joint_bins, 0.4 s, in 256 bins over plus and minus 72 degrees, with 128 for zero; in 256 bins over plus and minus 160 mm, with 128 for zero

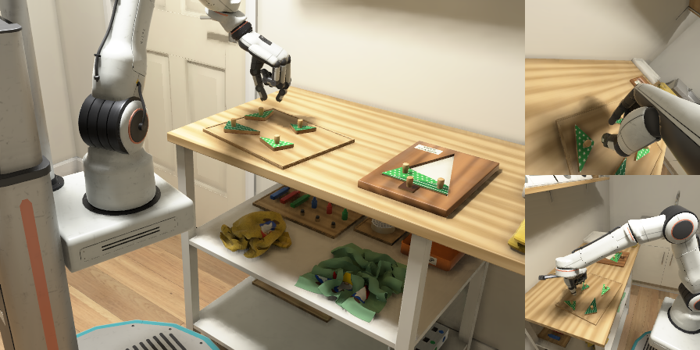R joints -31 21 97 -64 73 82, 634 188 95, 1 -1 -100, 65 -76 2, 10, tips 22 44 177, 22 89 178, 9 62 105, -14 57 93, -30 56 85. Torso joints 430. Camera -398 -1090 639, 55 71 -44, 79 -61 1

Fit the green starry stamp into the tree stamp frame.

121 139 115 126 145 137 18 128 128 128 128 128 128 128 128 128 128 128 128 128 128 128 128
